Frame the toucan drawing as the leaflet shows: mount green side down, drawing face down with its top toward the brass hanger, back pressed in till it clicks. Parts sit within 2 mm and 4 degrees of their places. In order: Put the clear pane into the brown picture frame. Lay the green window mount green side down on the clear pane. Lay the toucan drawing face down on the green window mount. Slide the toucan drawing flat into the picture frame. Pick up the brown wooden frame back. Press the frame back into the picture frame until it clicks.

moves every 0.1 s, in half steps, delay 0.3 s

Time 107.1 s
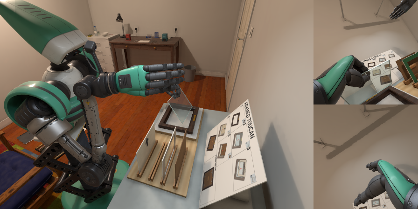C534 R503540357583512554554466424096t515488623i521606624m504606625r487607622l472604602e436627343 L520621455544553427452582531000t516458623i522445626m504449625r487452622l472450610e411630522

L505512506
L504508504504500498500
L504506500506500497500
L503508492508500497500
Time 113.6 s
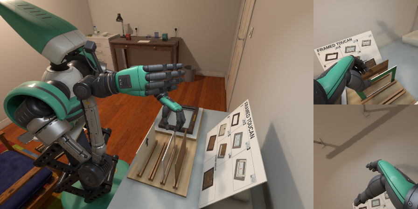C534 R503540357583512554554466423096t515488623i521606624m504606625r487607622l472604602e436627343 L510616381493589454412516545024t515473624i521434626m504434625r487433622l473431610e456605488

L498500500
L498502500
L500512500
L500522498
L498536496
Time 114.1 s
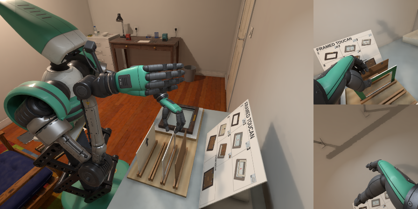C534 R503540357583512554554466423096t515488623i521606624m504606625r487607622l472604602e436627343 L509617381493589454412516544024t515473624i521434626m504434625r487433622l473431610e456605487

L496544496t500497500i500504500m500502500r500503500l500503500
L498542496t500494500i500506500m500505500r500505500l500505500
L498530498i500506500r500505500l500506500
L498516498500500502500t500495500i500506500m500505500r500505500l500506500
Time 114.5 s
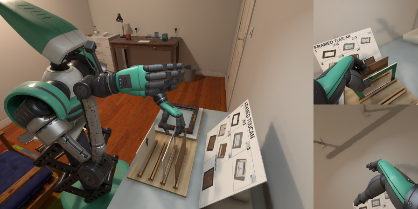C534 R503540357583512554554466423096t515488623i521606624m504606625r487607622l472604602e436627343 L509623380493589455412516545024t515473624i521434626m504434625r487433622l473431610e455608487

Lt500495500i500506500m500505500r500505500l500506500
Li500506500m500505500r500505500l500506500
Lt500495500i500507500m500505500r500506500l500506499
Lt500495500m500505500r500506500l500506499
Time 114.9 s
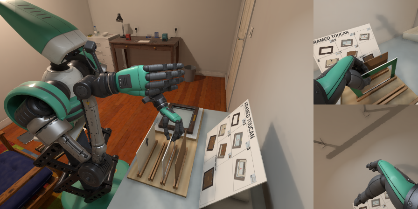C534 R503540357583512554554466424096t515488623i521606624m504606625r487607622l472604602e436627343 L509629380493589454412516545011t515466625i521441626m504440625r487439622l473438610e453611487

Lt500497500i500503499m500505500r500506500
Lt500492497i500508497m500501499r500507500l500505500
Lt502476489i499515493m501504497l500504500
L500492500t505462479i498520490m501507495
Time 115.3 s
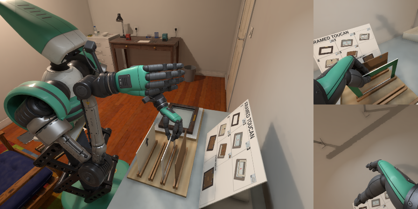C534 R503540357583512554554466424096t515488623i521606624m504606625r487607622l472604602e436627343 L509628380493589454412516544001t515462625i521446627m504446625r487446622l472446609e453611487

L500482500t505458476i497522489m501508496
L500460500i496524488r502506497
L498442500t504462478i497526487m500508496r502507496e514470499
L500426500e518462498
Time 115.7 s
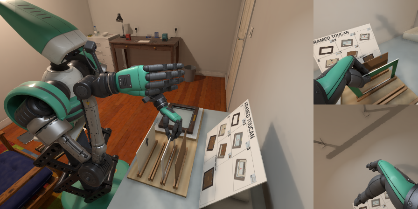C534 R503540357583512554554466423096t515488623i521606624m504606625r487607622l472604602e436627343 L509627380493589454412516544000t516460624i522448626m504449623r487452622l472450609e453610487

L500420502i497527486r501505497
L500434500
L500454500
L500476500
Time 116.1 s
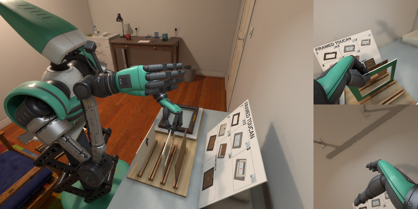C534 R503540357583512554554466423096t515488623i521606624m504606625r487607622l472604602e436627343 L509615380493589454412516544000t516460624i521447626m503450623r488453621l472451609e456605486

hold
hold
hold
L495498516501498494500r500503498
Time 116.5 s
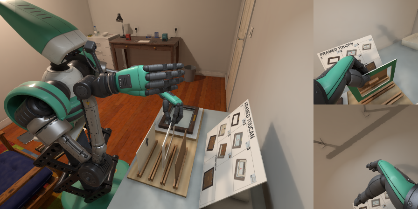C534 R503540357583512554554466423096t515488623i521606624m504606625r487607622l472604602e436627343 L509607380493589454412516544000t516460624i521447626m503450623r488453621l472451609e458600485

L487496537499496488500
L478494566498494478500
L472492590498492472500
L467492606499492468500
L467492608499492466500e438514613
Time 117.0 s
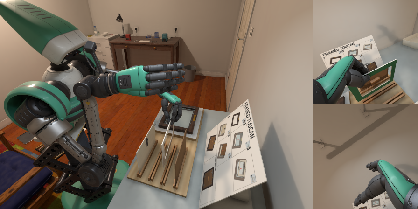C534 R503540357583512554554466423096t515488623i521606624m504606625r487607622l472604602e436627343 L508606383497589454412519543000t516460624i521447626m503450623r487453621l472451609e457602489

L473498608497492468500e426506612
L483502607495496469500
L503512605492502473500
L523522602488506479500
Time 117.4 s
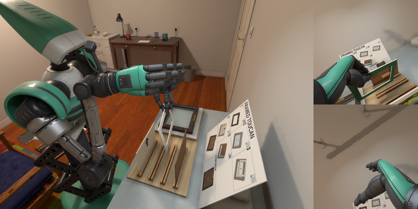C534 R503540357583512554555466424096t515488623i521606624m504606625r487607622l472604602e436627343 L503605404520586454416540537000t516460624i521447626m503450623r487453621l472451609e447606510

L539530602484510481500
L544534600481512482500t503462478m502508496r501503499
L540530590483512485500
L537524578485510487500
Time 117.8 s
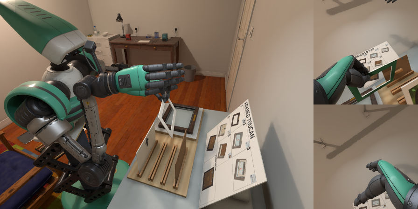C534 R503540357583512554555466424096t515488623i521606624m504606625r487607622l472604602e436627343 L504607425537577448426558534000t516460624i521447626m503450623r487453621l472451609e428605531

L538522576485508487500e494430522
L543526588483508485500e503444512
L540530590483512485500
L530532573487510489500
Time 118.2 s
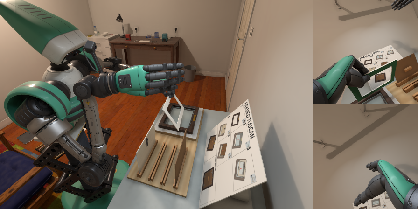C534 R503540357583512554554466424096t515488623i521606624m504606625r487607622l472604602e436627343 L512613444540566437436570532000t516460624i521447626m505449623r487452621l472451609e417596541

L518524546491506491500
L508516521496504496500
L502508504
L500502498500500500500
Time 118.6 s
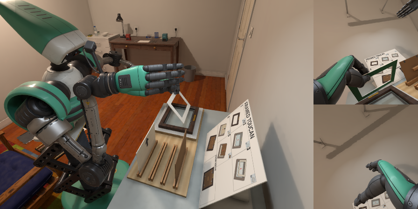C534 R503540357583512554554466424096t515488623i521606624m504606625r487607622l472604602e437627343 L521618461542554428446579528000t516460624i521447626m505449623r487452621l472451609e418589542

hold
L500500500
hold
L500502500
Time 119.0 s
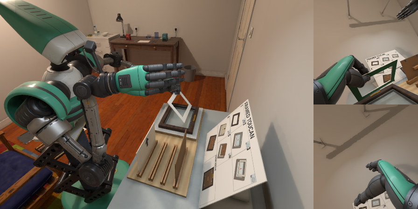C534 R503540357583512554554466423096t515488623i521606624m504606625r487607622l472604602e437627343 L522620464542552426448581527000t516460624i521447626m505449623r487452621l472451609e419590542

L500514500500498500500
L502526500500496500500
L504532500500496500500
L504528502
L505518506
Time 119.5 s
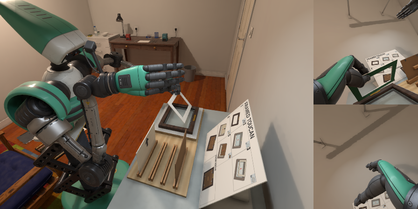C534 R503540357583512554554466424096t515488623i521606624m504606625r487607622l472604602e437627343 L522622464543552426448581527000t516460624i521447626m505449623r487452621l472451609e419590541

L505508508
L506504505502498498500
L504504498506498497500
L501504492508500497500
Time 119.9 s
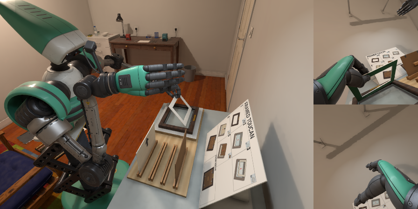C534 R503540357583512554554466424096t515488623i521606624m504606625r487607622l472604602e437627343 L523627465544552427447581526000t516460624i521447626m505449623r487452621l472451609e420593540

L501502488508500497500t502463479m500509495r501504498
L505502486506500499500
L509500489
hold
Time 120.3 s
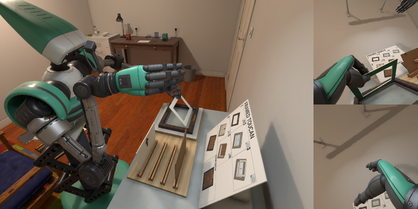C534 R503540357583512554554466423096t515488623i521606624m504606625r487607622l472604602e437627343 L524629465545554429449581529000t516460624i521447626m505449623r487452622l472451609e421593540

L502498498
hold
hold
L504498498
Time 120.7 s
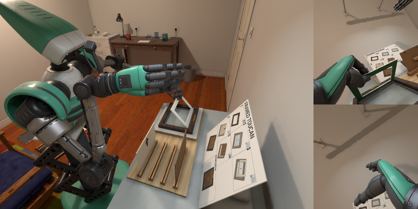C534 R503540357583512554554466423096t515488623i521606624m504606625r487607622l472604602e437627343 L525629462545556430449580531000t516460624i521447626m505450623r487453621l472451609e422593539

L508496497
L510496497
L510500497
L506506497
L502508498t501471486i498521491m500507496r501503499
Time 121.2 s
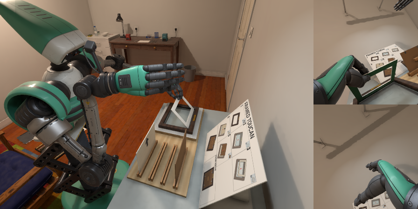C534 R503540357583512554554466424096t515488623i521606624m504606625r487607622l472604602e437627343 L526628462545556430449580531000t516460624i521447626m505450623r487453621l472451609e423594539

L500508500t500490497i500507498m500503499r500501500
Lt500501500i499500500m500499500r500499500l500499500
L498504498t500501500i499499500r500498500l500498500
L498504498502500500500t499501499i499498500m500498500r500497500l500497500
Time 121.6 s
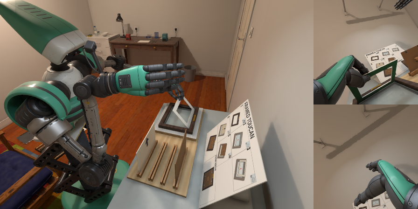C534 R503540357583512554554466424096t515488623i521606624m504606625r487607622l472604602e437627343 L527629462545556430449580531000t516460624i521447626m505449623r487453621l472451609e425594538

L498504500502500502500t499501499i500497500m500497500r500497500l500497500
L496504502t499504499i500490500m500493500r500493500l500494500
L492508503502500504500t499511500i500487498m500487501r500487500l500486500
L486510505503500506500t499515500i500481498m499485501r500484500l500482501
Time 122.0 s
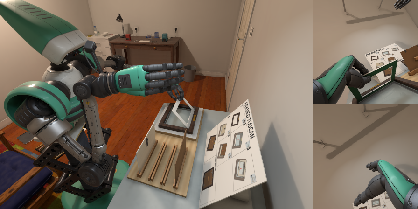C534 R503540357583512554554466424096t515488623i521606624m504606625r487607622l472604602e437627343 L527630462545556431449580531001t516463625i520447626m505448623r487451622l473449609e424595538

L481512506503500508500t499511501i500488499m499489502
L481516506503500508500t500505500i501494500m499494501r500491500l500492500
L481522506503500510500
L481526506503500510500i500501500
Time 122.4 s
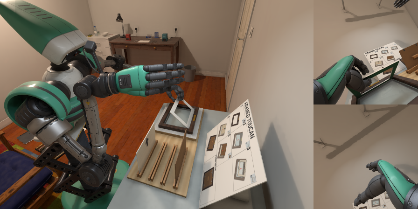C534 R503540357583512554554466423096t515488623i521606624m504606625r487607622l472604602e437627343 L525632462544558432446578532023t515473624i520435625m505436624r487438622l472435609e423594539

L483530507503500510500
L486534505505500510500
L492538501505500512500
L496538502503500512500
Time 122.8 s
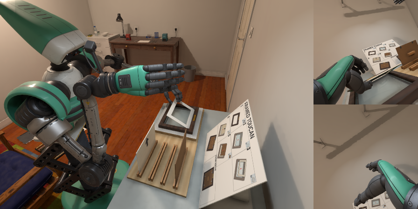C534 R503540357583512554554466424096t515488623i521606624m504606625r487607622l472604602e437627343 L521637464540563433441573534034t515478624i521429625m504430625r487430622l472427609e421593540

L492526503
L483506507502500502500
L475488510
L475478512
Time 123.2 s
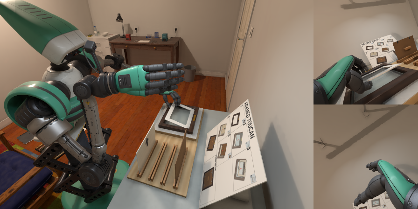C534 R503540357583512554554466423096t515488623i521606624m504606625r487607622l472604602e437627343 L519645464534568435435567536034t515478624i521430625m504430625r487429622l472427609e421593540

L483468509
L494462503t500498500
L498474500
L500490498t500499500
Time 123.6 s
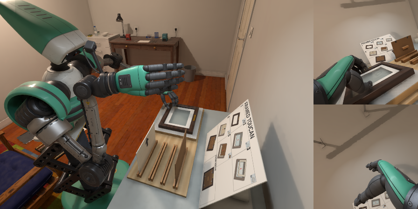C534 R503540357583512554554466424096t515488623i521606624m504606625r487607622l472604602e437627343 L515644466534569436435566536034t515478624i521430625m504430625r487429622l472427609e418591542

hold
hold
L496492496502504496500
L493480491505508490500t500499500i500501500
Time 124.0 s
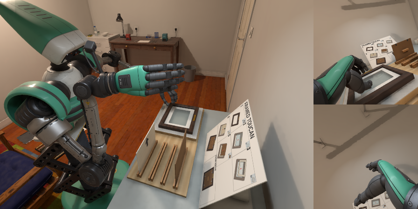C534 R503540357583512554554466423096t515488623i521606624m504606625r487607622l472604602e437627343 L514639467533569436434566536032t515477624i521430625m504430625r487429622l472427609e416589543

L485464483508514483500t500496500m500501500
L482452476510518477500t500499500r500501500l500501500
L480444472510522473500t500496500i500501500m500502500
L478442472510524473500t500501500m500501500
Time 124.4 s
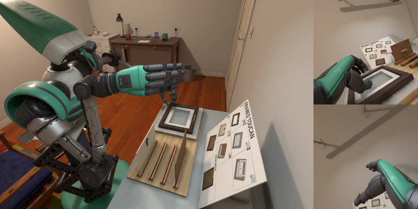C534 R503540357583512554554466424096t515488623i521606624m504606625r487607622l472604602e437627343 L513637466534569436438568539032t515477624i521430625m504430625r487429622l472427609e416588543

L478442472512524473500t500497500
L478442472512524473500t499501500r500501500l500501500e504478500
L479440470511524471500e504480500
L478440472511524471500i500501500m500501500l500501500e506482499
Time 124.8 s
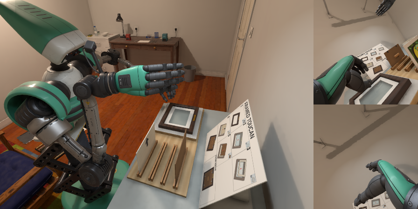C534 R503540357583512554554466424096t515488623i521606624m504606625r487607622l472604602e437627343 L509626460537567435458574553027t516473624i521431625m504431625r487430622l472428609e415585544

L478444472512524473500
L478442472512524473500r500501500l500501500
L479442470512524473500t501496500
L479442470512524473500t500499500i500501500m500501500r500501500l500501500
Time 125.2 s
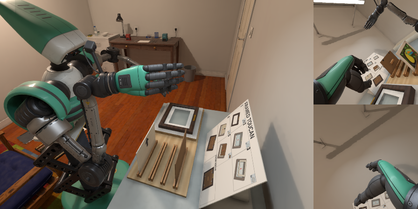C534 R503540357583512554554466423096t515488623i521606624m504606625r487607622l472604602e436627343 L505613454539565435484575564028t515474624i521431625m504432625r487431621l472429609e415581544

L479442470512524473500t500497500
L480442472510524473500t501493498i500504499m500503499r500501500l500501500
L480442474510524473500t500499500i500499500m499500500
L482446474510522475500t500502500i500500501
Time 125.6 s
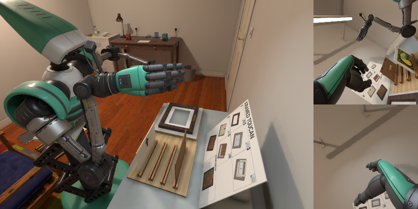C534 R503540357583512554554466423096t515488623i521606624m504606625r487607622l472604602e436627343 L501601448541563434510569572025t515472624i521432625m504432625r487432621l472430609e417578544

L486460481508516481500m500499501
L489474487505510486500
L495486494503506494500
L498494498
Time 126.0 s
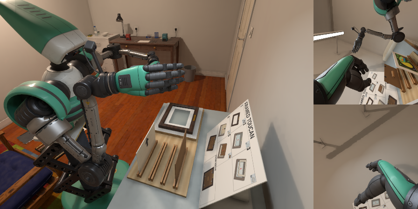C534 R503540357583512554554466423096t515488623i521606624m504606625r487607622l472604602e436627343 L497589442542560432535558573022t515470624i521433625m504434625r487433621l472431609e421575542

L500498500500500500500
hold
hold
B500503495
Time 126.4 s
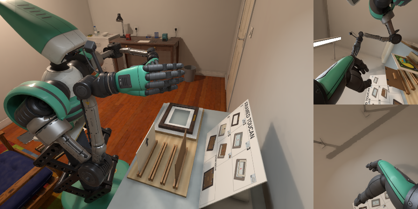C534 R503540357583512554554466423096t515488623i521606624m504606625r487607622l472604602e436627343 L495586441542560431542554573024t515472624i521434626m504433626r487433621l472431609e422573541

B501507485
B502513474
B502518464
B502523453
